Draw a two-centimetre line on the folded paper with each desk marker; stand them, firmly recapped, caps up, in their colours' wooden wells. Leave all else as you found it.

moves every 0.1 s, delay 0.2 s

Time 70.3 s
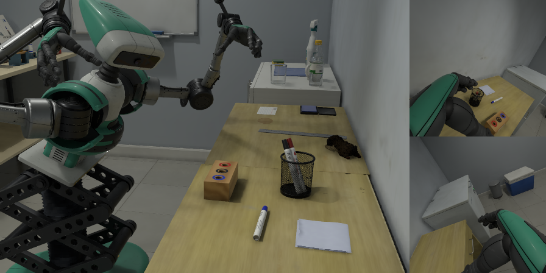C518 R427544505573554458446507416096t515488623i521606624m504606625r487607622l472604602e347567516 L521546603465554423417519552096t515512623i521394624m504394625r487393622l472396602e493600689

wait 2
R504501501501498499500
R511503503504495498500
R518506506506493497500e504498496
R525508509509490496500e504498496
R530510514512487495500e506498492
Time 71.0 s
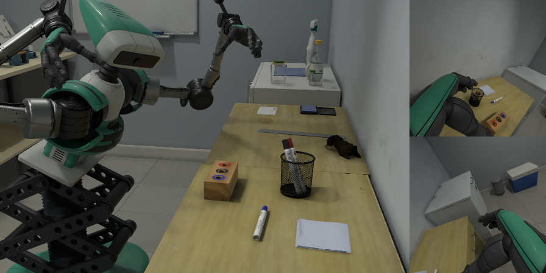C518 R432545506577554465451513414096t515488623i521606624m504606625r487607622l472604602e348567514 L521547603465554423417519552096t515512623i521394624m504394625r487393622l472396602e493600689

R535512519516485493500e509498488
R538514525521483492500e511498487 L499499500
R540515533526482491500e513499486
R540513540531482491500e515499484
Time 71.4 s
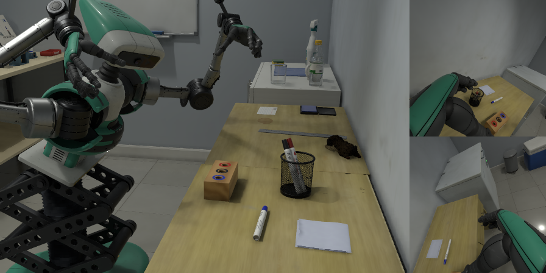C518 R447551515586551495473537411096t515488623i521606624m504606625r487607622l472604602e352566510 L521546603465554423417519552096t515512623i521394624m504394625r487393622l472396602e493600689

R538510546536483492500e517500483
R535505551542484493500e519501482
R531499555549486494500e521503480
R526491555554488497500e522504480
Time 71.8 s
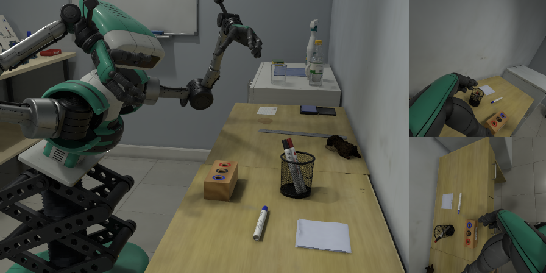C518 R464555537587531538498580439096t515488623i521606624m504606625r487607622l472604602e359565504 L521547603465554423417519552096t515512623i521394624m504394625r487393622l472396602e493600689

R522483551559491502500e524505480
R521474543563493507500e526507480
R522467532566496511500e527509481
R524463518567499515500e528511482
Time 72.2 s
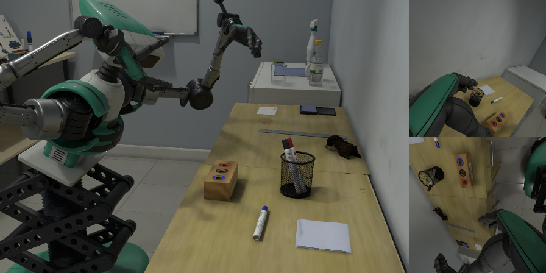C518 R474546559582488557500598521096t515488623i521606624m504606625r487607622l472604602e369566495 L521546603465554423417519552096t515512623i521394624m504394625r487393622l472396602e493600689

R528462503567500518500e529514482
R532464490566502519500e530517483
R537470478563504520500
R540477469559505520500
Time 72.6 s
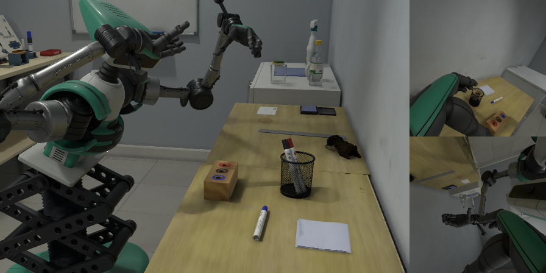C518 R486530561589465530483535592096t515488623i521606624m504606625r487607622l472604602e381570488 L521546603465554423417519552096t515512623i521394624m504394625r487393622l472396602e493599689

R542486464555506519500
R541494462550508518500
R540502463546510518500
R538510466541510517500
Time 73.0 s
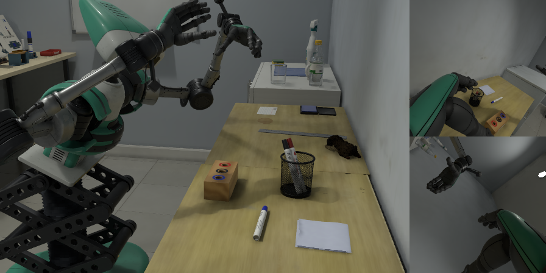C518 R504524546598483498494453588096t515488623i521606624m504606625r487607622l472604602e394578483 L521546603465554423417519552096t515512623i521394624m504394625r487393622l472396602e493600689

R535518471537510517500
R531524476533510518500e533515500
R528530482530510519500e532512502
R524533489527509520500
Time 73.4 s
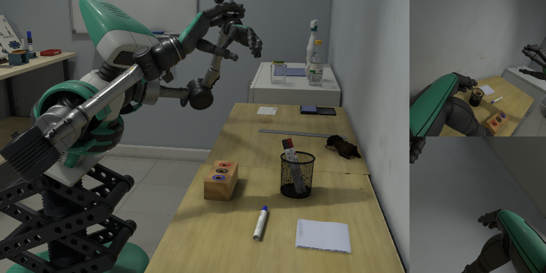C518 R519532532597516483522415548096t515488623i521606624m504606625r487607622l472604602e408586482 L521547603465554423417519552096t515512623i521394624m504394625r487393622l472396602e493600689

R520536496523508520500
R516537500520508520500
R511536504517507519500
R507534507514506518500
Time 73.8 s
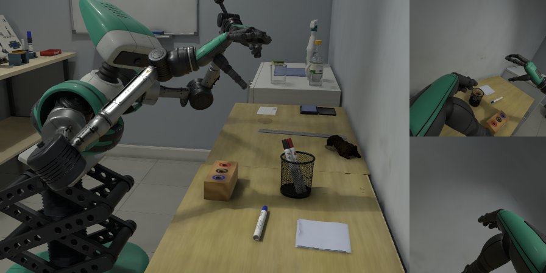C518 R527549529585549483552415513096t515488623i521606624m504606625r487607622l472604602e421591484 L521546603465554423417519552096t515512623i521394624m504394625r487393622l472396602e493599689

R504531508511506517500
R502528509509505515500
R500524509507504513500
R499519508506503511500
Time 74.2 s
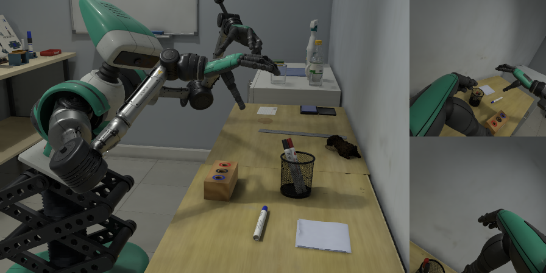C518 R529563533569571487571430494096t515488623i521606624m504606625r487607622l472604602e430593487 L521546603465554423417519552096t515512623i521394624m504394625r487393622l472396602e493599689

R498514507504502509500
R498511505503502507500
R499507504502501504500
hold
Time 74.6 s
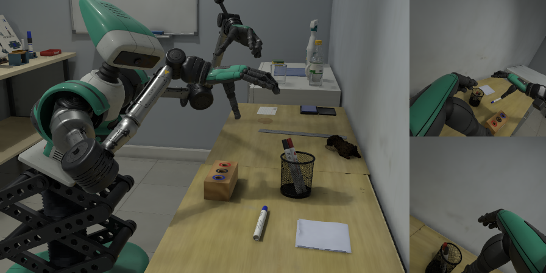C518 R528571536558581490580441486096t515488623i521606624m504606625r487607622l472604602e435594488 L521546603465554423417519552096t515512623i521394624m504394625r487393622l472396602e493599689

R499500500500500501500
R499499500
hold
hold
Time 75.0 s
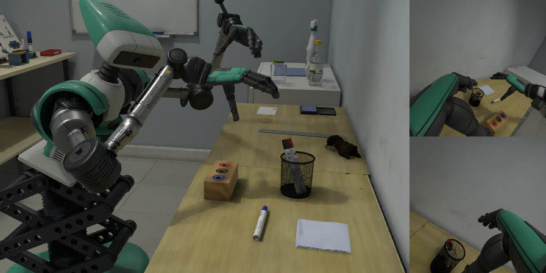C518 R528572536556582490581443486096t515488623i521606624m504606625r487607622l472604602e436594489 L521546603465554423417519552096t515512623i521394624m504394625r487393622l472396602e493600689

hold
L499499500
R498493500e501499502 L498493500e499495498
R497484500499500499500e502496506 L497485501500500499500e496487497
R497476501e500490508 L495476501e492478497
R497473501500500499500e500485510 L496472501500500499500e490473497
